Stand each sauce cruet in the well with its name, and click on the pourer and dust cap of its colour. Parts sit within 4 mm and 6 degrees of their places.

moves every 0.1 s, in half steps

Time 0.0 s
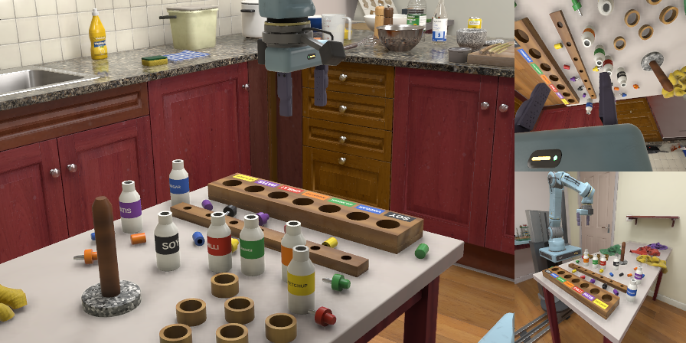C519 R510560480500600500436500423072e573483434

R500500500500500500464
R484510507
R460526516
R437542528
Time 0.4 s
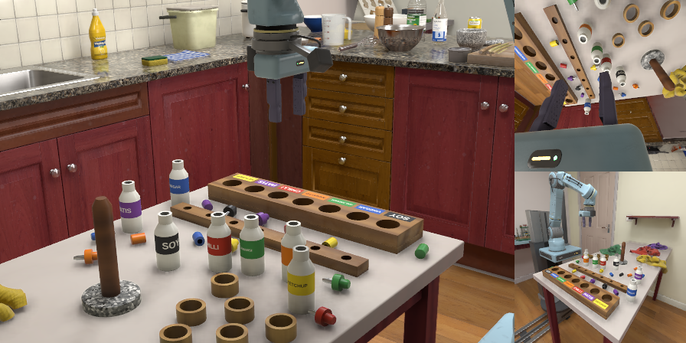C519 R505563482500600499436500423038e570484437

R423554536
R418562538
R413566538
R416562537
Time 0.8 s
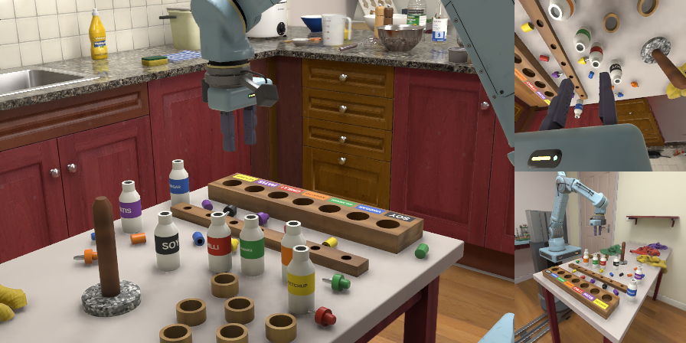C519 R487576490500600499436500423036e554493450

R415562539502500501500
R413564538
R416564537
R419562536
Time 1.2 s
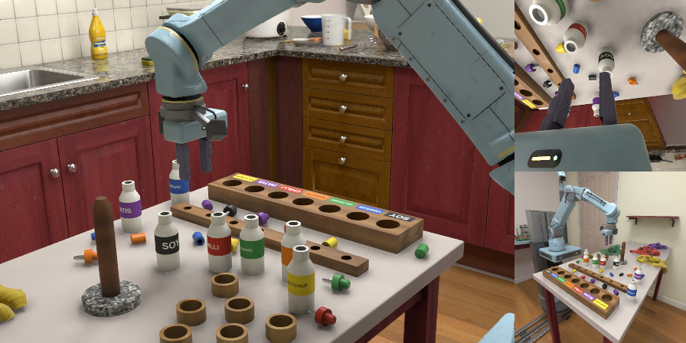C519 R468590498500600499437500423036e537508460

R425560533
R438552527
R456542521
R475526511
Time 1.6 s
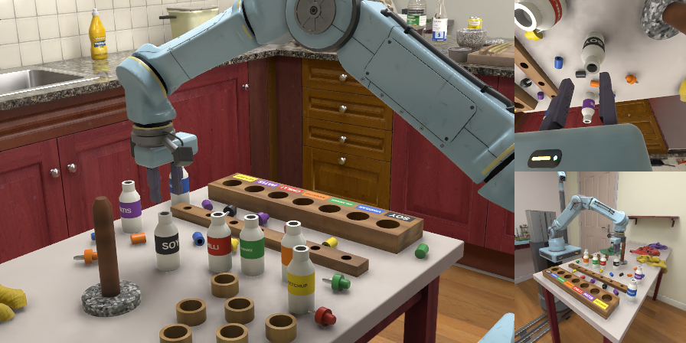C519 R457601503500600500436500423036e525523466

R491512504
hold
hold
R500504500
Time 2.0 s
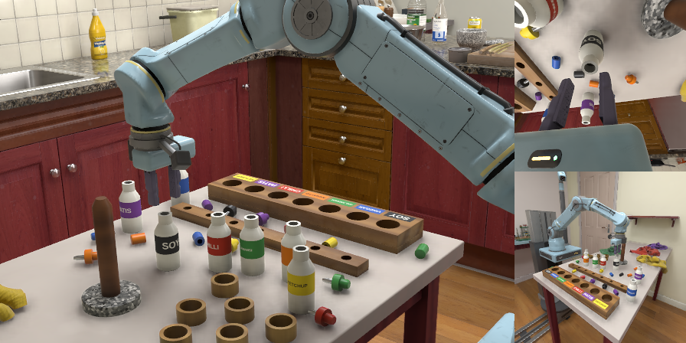C519 R456602503500600500436500423036e524525466

R501524498
R501544498
R502544501
R504528505
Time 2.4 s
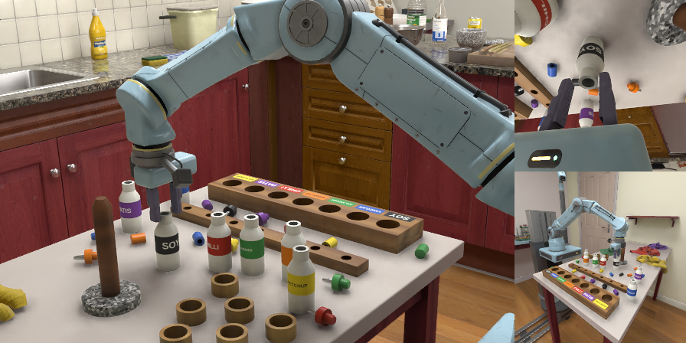C519 R456609503500600500436500423036e523527467

R504512505
R502504501
hold
R500500500500500500464
hold
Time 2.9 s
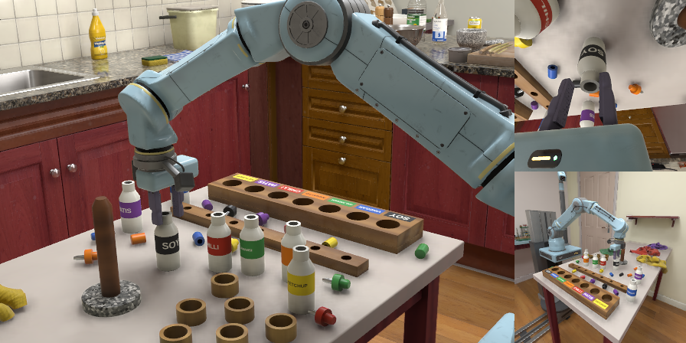C519 R457610504500600500436500423036e523528468

hold
hold
hold
hold
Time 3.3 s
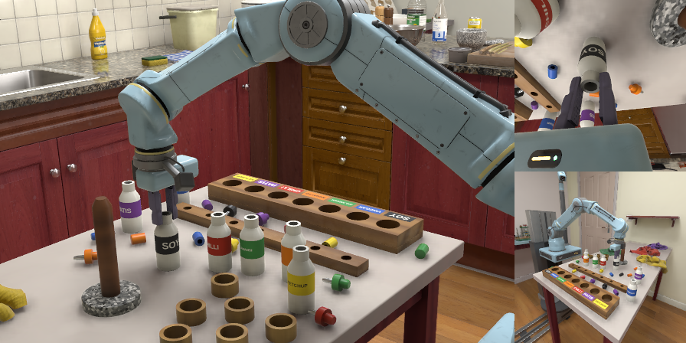C519 R457610504500600500436500423022e523528468

hold
hold
R502470501500502500500
R506438501500504500500
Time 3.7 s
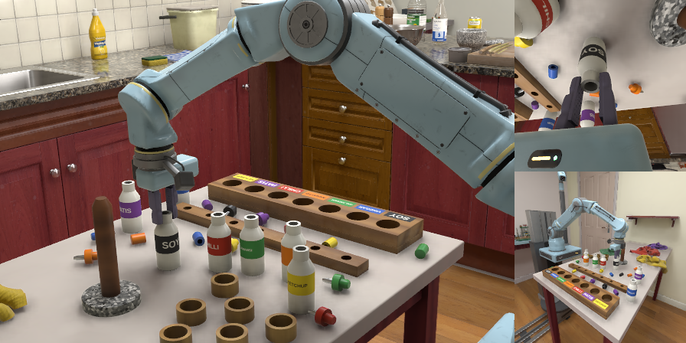C519 R457609504500600500436500423022e524527468

R517412503500506500500
R529404505500508500500
R549406512500510500500
R567422516500508500500
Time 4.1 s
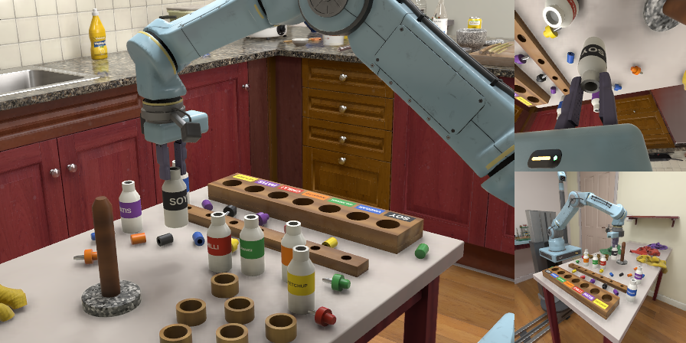C519 R463589505500600500432500427022e531516464

R581444519500508500500
R590464520500508500500
R596484521498508499500
R595498523499508497500
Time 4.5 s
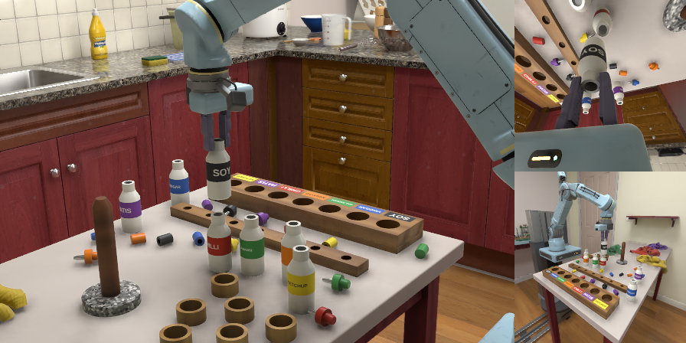C519 R482580510499600500427499431022e544505463

R598508522501508498500
R598512522500508500500
R596514521500508500500
R598516522500508500500
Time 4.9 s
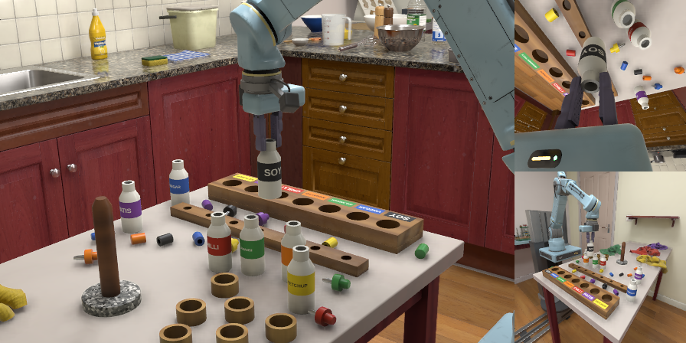C519 R503583515500600500423500436022e556498462

R596514521500508500500e551482504
R595514523498510499500
R598516522498510499500
R596516521500508500500
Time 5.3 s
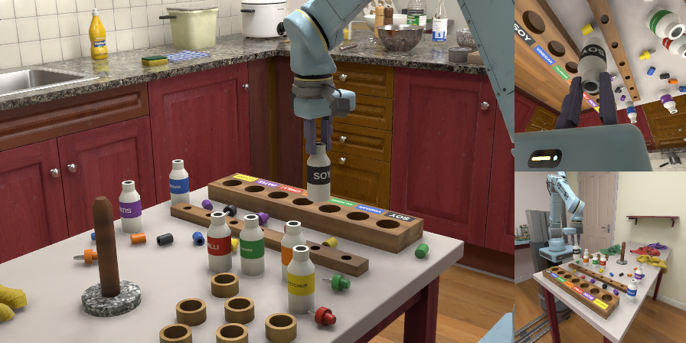C519 R524586520500600499419499441022e566495462

R596520521501508498500
R592524521501508498500
R588530519500508500500
R584536519500508500500
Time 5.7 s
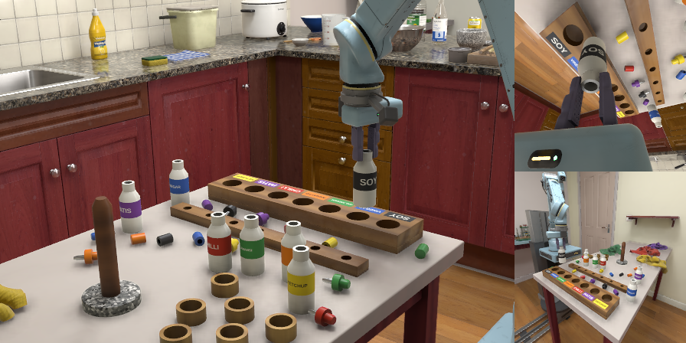C519 R544591524500600500416500446022e574494464

R559540514500506500500
R533536507500506500500
R515524502
hold
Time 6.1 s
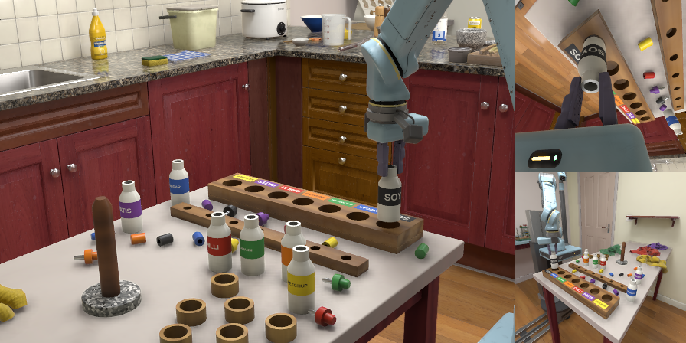C519 R553599526500600499413499450022e576495468

hold
hold
R499508502
R498516503501500498500
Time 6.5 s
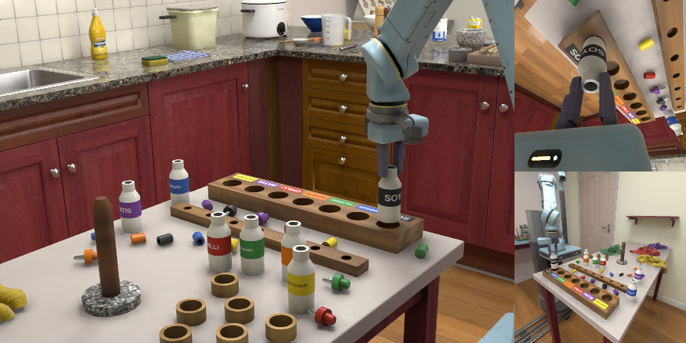C519 R553599526500600500414500450022e576496468

R498528503
R499536502
R500532500
R500520500
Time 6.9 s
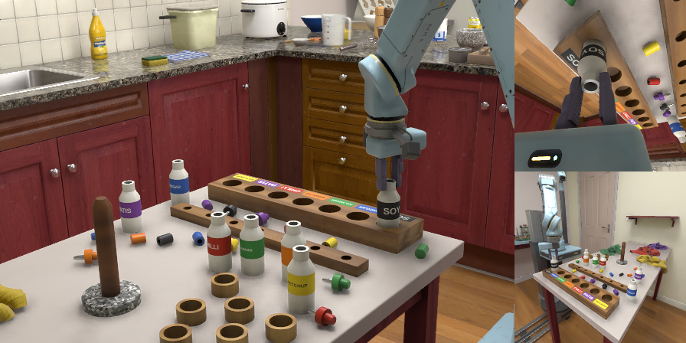C519 R553606527500600500414500450022e574498472

R500510500
hold
hold
hold
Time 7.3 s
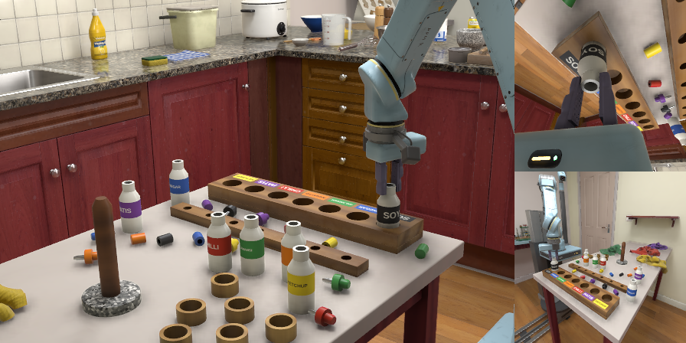C519 R553607527500600500414500450022e574499473

R500500500500500500513
hold
hold
hold
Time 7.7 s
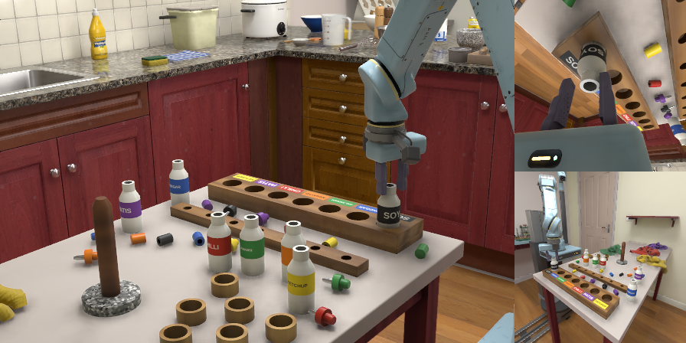C519 R553607527500600500414500450035e574499473

R495488497500502500500
R483466493500506500500
R460452486500510500500
R429452479500512500500
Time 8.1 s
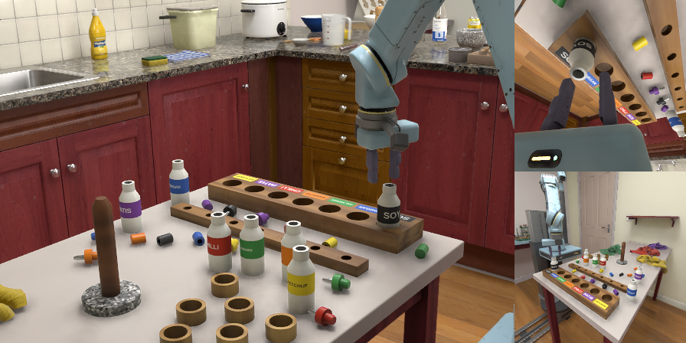C519 R547600525500600500411500455035e573496468

R410464476500512500500
R405480473500514500500
R407492474500514500500
R408500472499514502500
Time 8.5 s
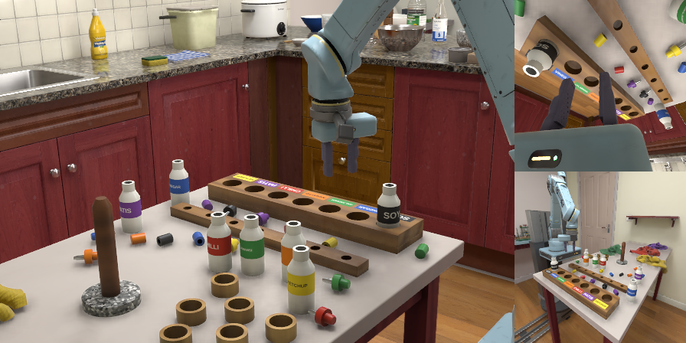C519 R526596519501600500407501464035e564496464

R411504474499514502500
R411506474500514500500
R413506475500512500500
R413508475500512500500
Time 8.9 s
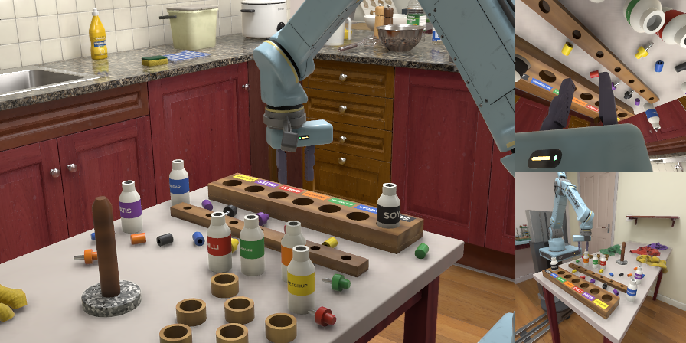C519 R507597513500600500404500474035e553500462

R410508476502514501500
R410510476502514501500
R413510475499514502500
R415510476499514502500
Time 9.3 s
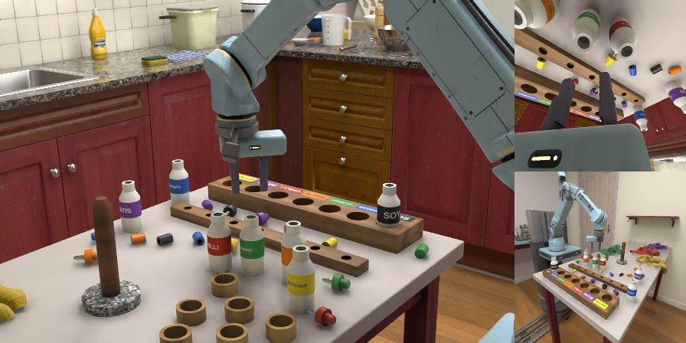C519 R488599507500600500401500484035e541505461

R427512478500512500500
R443512483500510500500
R462512490500508500500
R484506495
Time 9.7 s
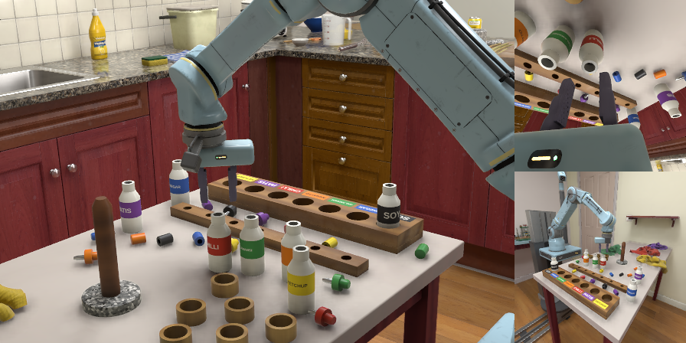C519 R477602504501600500400501491035e533511459

hold
hold
hold
R500524500
R500548500
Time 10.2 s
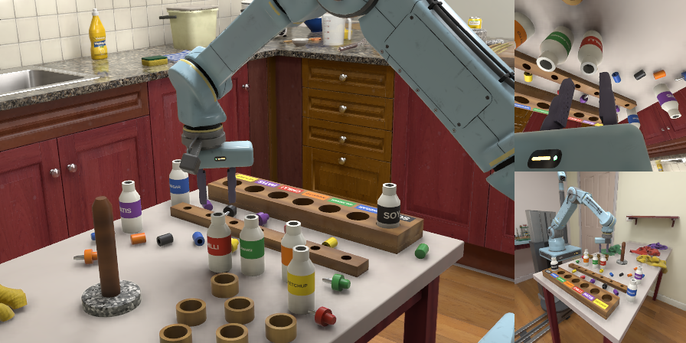C519 R477603504500600500400500491035e532512460

R503548499
R507528500
R504512500
hold
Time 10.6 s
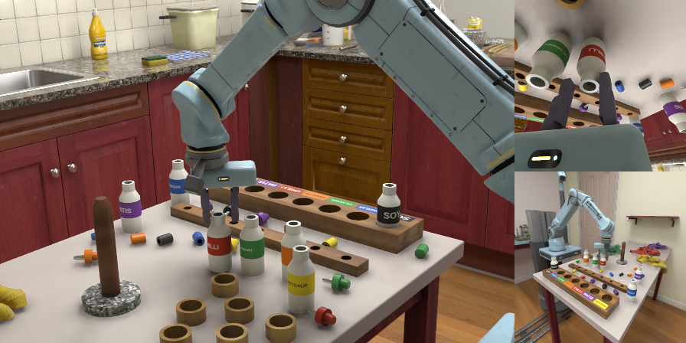C519 R478610504500600500400500491035e531514461

R500500500
R500498500502500501465
hold
R500500500
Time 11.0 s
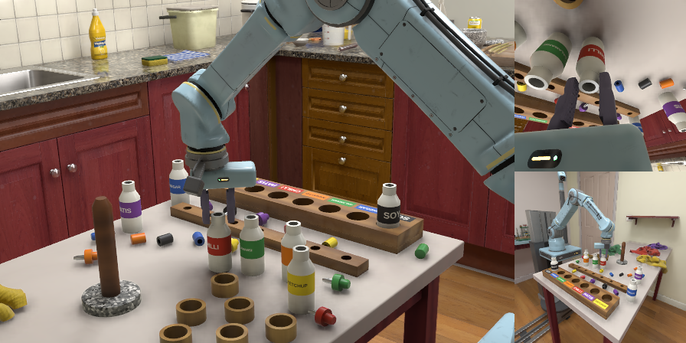C519 R478610504500600500400500491023e531514461

hold
hold
hold
hold
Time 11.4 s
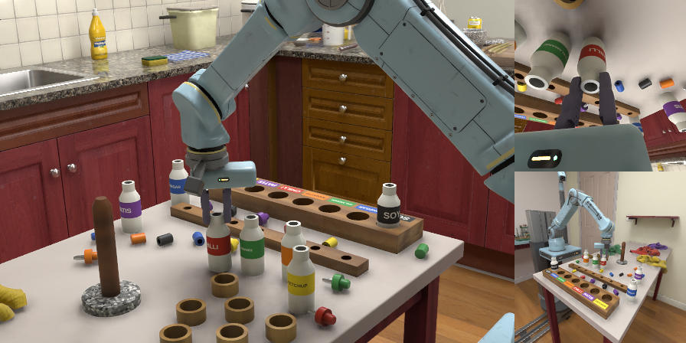C519 R478610504500600500400500491022e531514461

hold
R504472505
R508444514
R516430540500502500500e530482513
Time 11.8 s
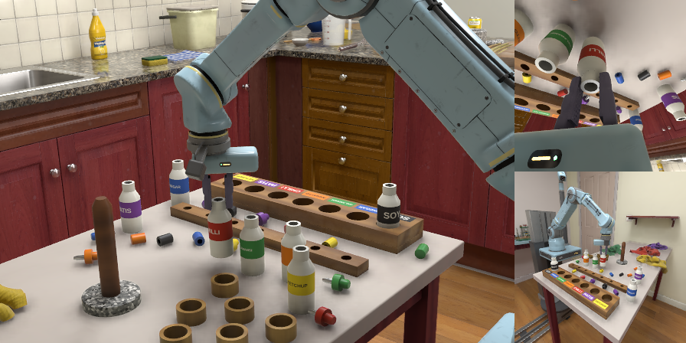C519 R479603506500600501400500491022e533511460

R525434565498504499500
R535450587500504500500
R537472591500504500500
R537488596
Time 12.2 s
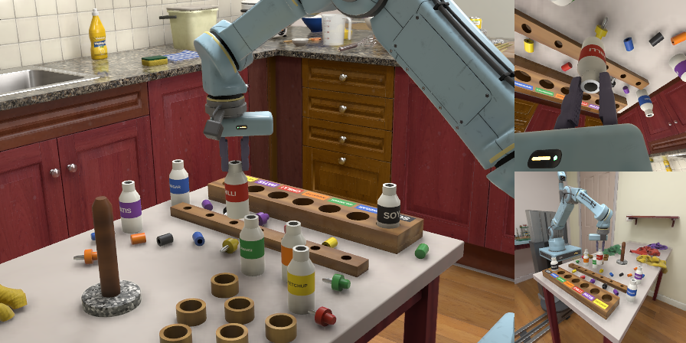C519 R486593525500600500400500495022e538512468

R539498597500502500500
R538506594502502501500
R536508593502504501500
R538510594500504500500
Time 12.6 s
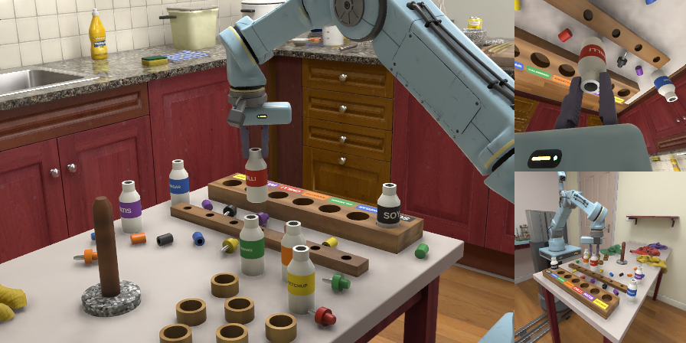C519 R494594545500600500400500497022e541521480

R536512593500504500500
R536512590
R534512585500502500500
R528514567500504500500
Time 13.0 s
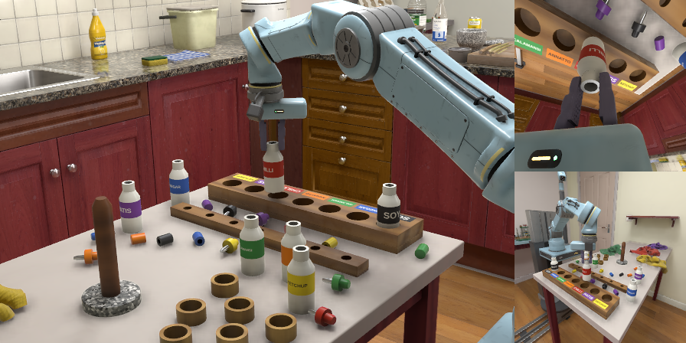C519 R502597564500600500400500499022e543537493

R518516545
R508508523
hold
R500498500
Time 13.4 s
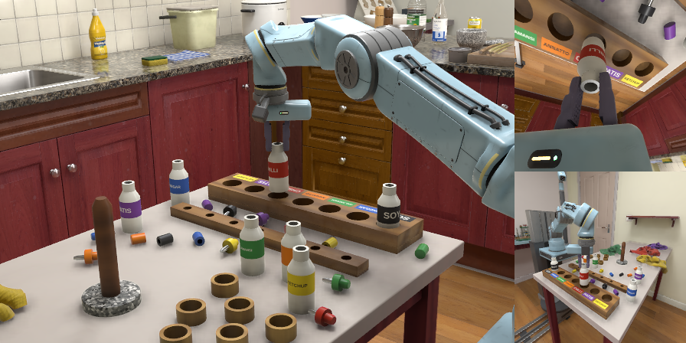C519 R503599569500600500400500500022e544545498

hold
hold
R499510502502500501500
R497520501502500504500
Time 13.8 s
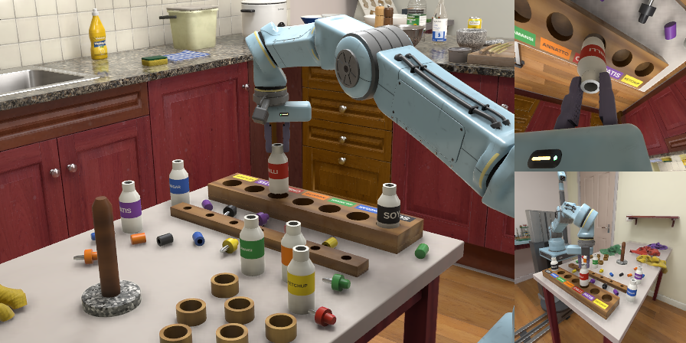C519 R503600569499600501400499500022e544544497

R497530501
R500534500
R500532500
R500522500
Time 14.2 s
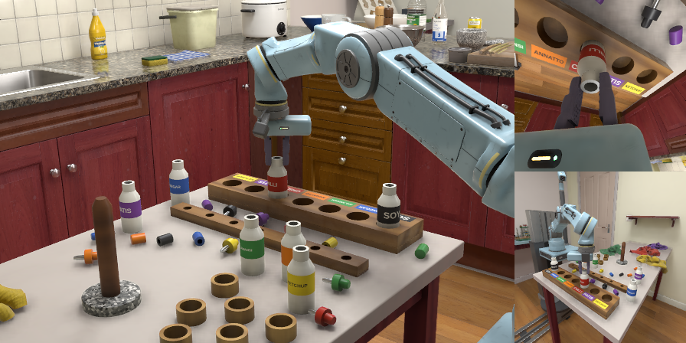C519 R503607569498600501400498500022e544545498

R502512501
hold
hold
R500500500
R500500500500500500513
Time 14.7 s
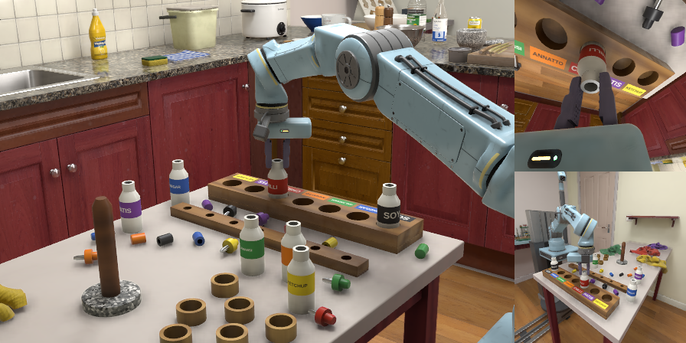C519 R503608569498600501400498500022e544545498

hold
hold
hold
R498496499501500498500
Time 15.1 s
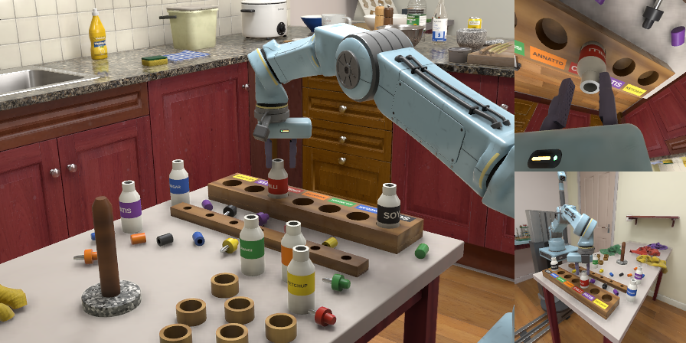C519 R503608569498600501400498500035e544545498

R493476500506508497500
R480458498512516495500
R451458488516522493500
R423478481518526492500
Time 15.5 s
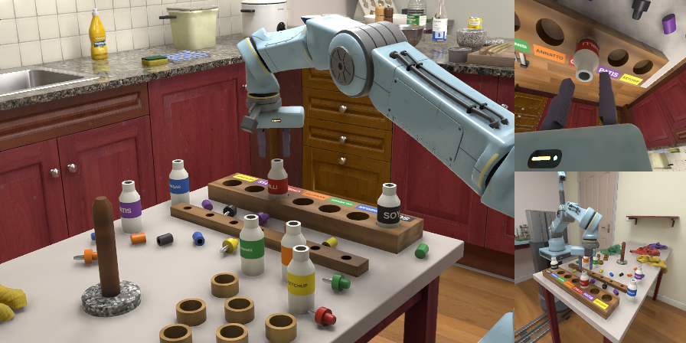C519 R498601568502600508401501510035e539543494

R410518476520526493500
R416548477519526495500
R433572484519526495500
R452580491521526496500
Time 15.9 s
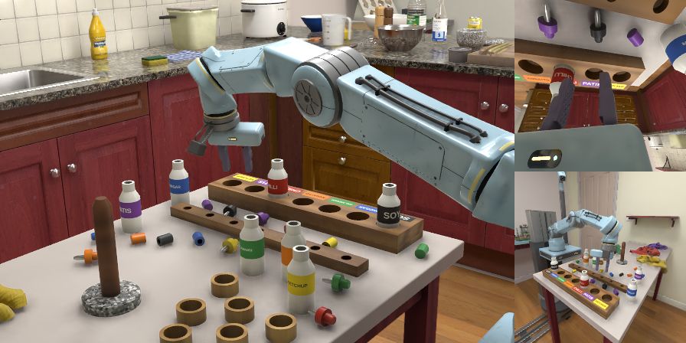C519 R481609563510597521405503530035e526553488

R475570495520522498500
R491550499516518500500
R499528502509510501500
hold
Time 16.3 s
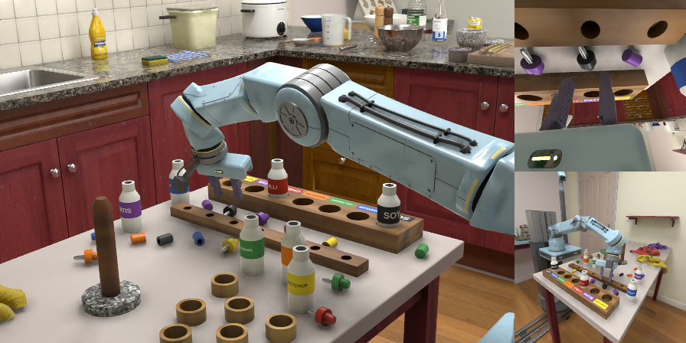C519 R477621563514594531410500543035e521558485

hold
hold
hold
R500526500500502500500
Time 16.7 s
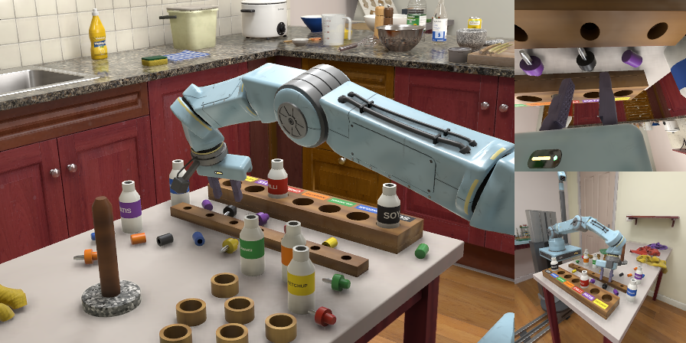C519 R477621563514594531409500542035e521558485

R500550500500504500500
R501550498
R504530498
R504512498
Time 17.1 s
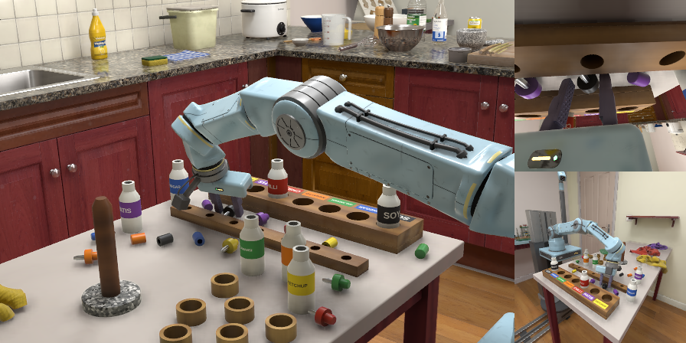C519 R478630562515594531410500544035e520562485

hold
hold
R500498500500500500465
R500500500
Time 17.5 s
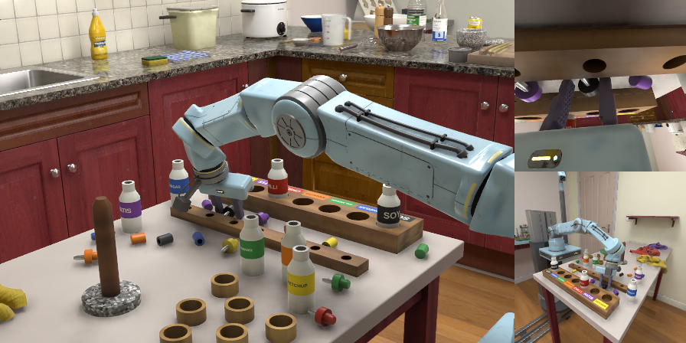C519 R478630562515594531410500544033e520562485

hold
hold
hold
hold
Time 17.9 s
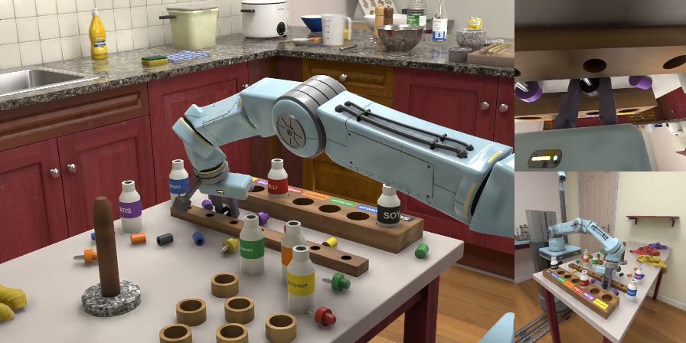C519 R478630562515594531410500544024e520561485

hold
hold
R507476495493502508500
R518450489485506517500
R541430482479506525500
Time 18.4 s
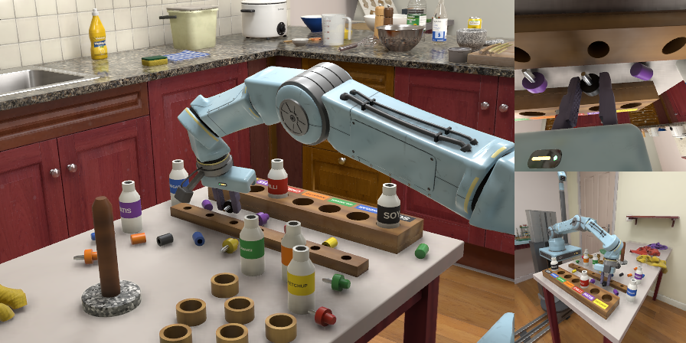C519 R480625561510596526411497546024e523554486

R557436473475506527500
R565446471473508526500
R564458470472508525500
R561466471472506525500
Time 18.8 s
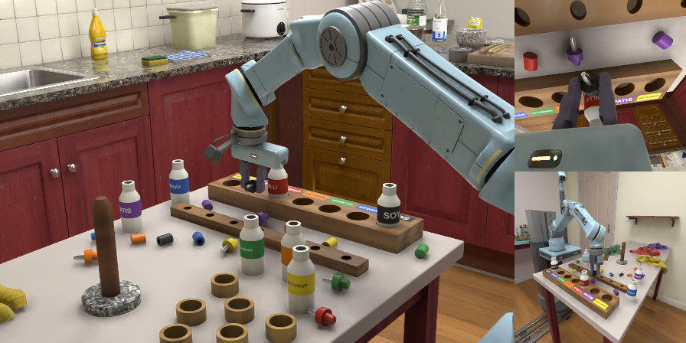C519 R493613555491599507415489552024e539533488

R559470470473506526500e586450522
R561474471471508527500e589458522
R563476472469508526500e586468520
R561476471470506524500
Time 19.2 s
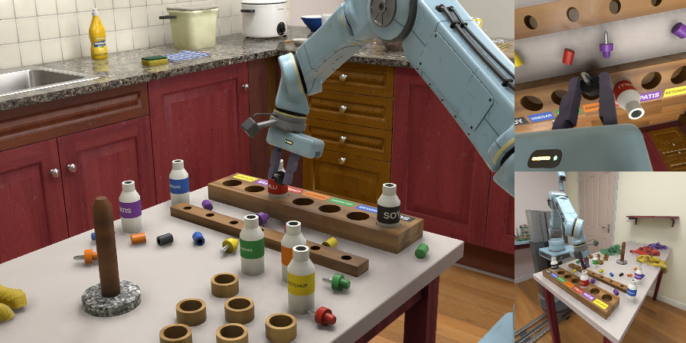C519 R506607549472595487421485560024e557523492

R563478472470506524500
R564476473470506524500
R563476472470506524500
R564476470470506524500
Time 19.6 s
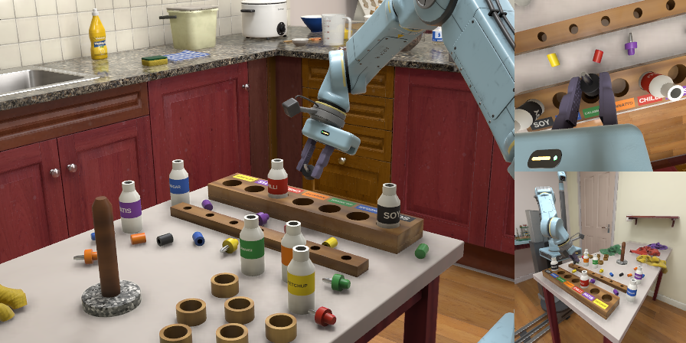C519 R519601543455584469427485567024e573519494

R563478472468506523500
R562478473468504523500
R564478473468504523500
R565478471466504522500
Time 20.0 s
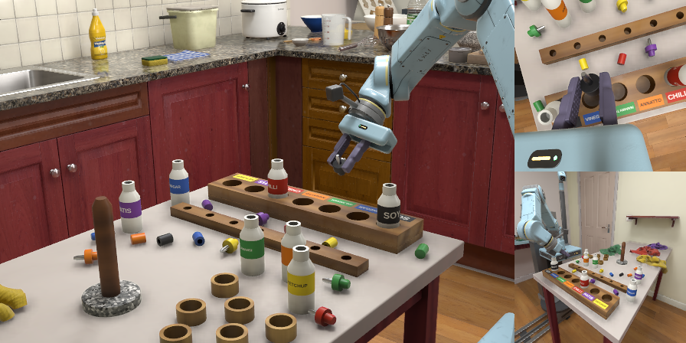C519 R533596537440566454432489573024e588519496

R564482473466502522500
R564488473466502522500
R566494474469502521500
R553508477473502519500
